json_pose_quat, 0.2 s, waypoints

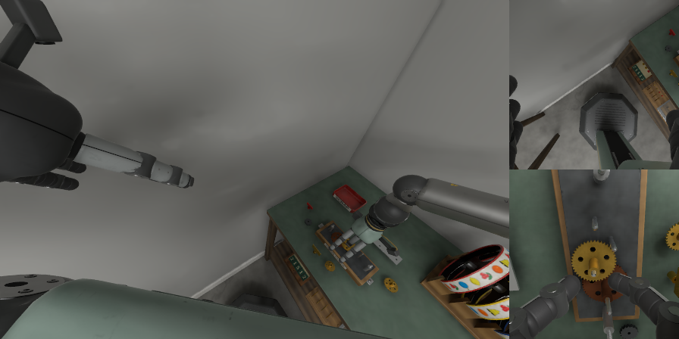R 419 -323 98, 0 0 -100, -64 77 0, 24, tips 0 -22 145, 23 102 129, 0 20 147, -23 102 129. L 243 194 593, 42 0 -91, 0 -100 0, 126, tips 0 76 145, 23 -74 147, 0 -74 147, -23 -74 147. Base. Camera 131 12 752, 66 10 -74, 15 -99 0
{"right": {"position": [0.419, -0.323, 0.098], "rotation": [0.000, -0.338, 0.941, 0.000], "gripper": 0.024, "thumb": [0.000, -0.022, 0.145], "index": [0.023, 0.102, 0.129], "middle": [0.000, 0.020, 0.147], "ring": [-0.023, 0.102, 0.129]}, "left": {"position": [0.243, 0.194, 0.593], "rotation": [0.001, -0.977, -0.002, -0.215], "gripper": 0.126, "thumb": [0.000, 0.076, 0.145], "index": [0.023, -0.074, 0.147], "middle": [0.000, -0.074, 0.147], "ring": [-0.023, -0.074, 0.147]}, "base": [0.000, 0.000, 0.000]}

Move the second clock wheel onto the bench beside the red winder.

{"right": {"position": [0.419, -0.323, 0.080], "rotation": [0.001, -0.338, 0.941, 0.000], "gripper": 0.021, "thumb": [0.000, -0.020, 0.145], "middle": [0.000, 0.017, 0.147], "ring": [-0.023, 0.103, 0.129]}, "left": {"position": [0.243, 0.194, 0.594]}}
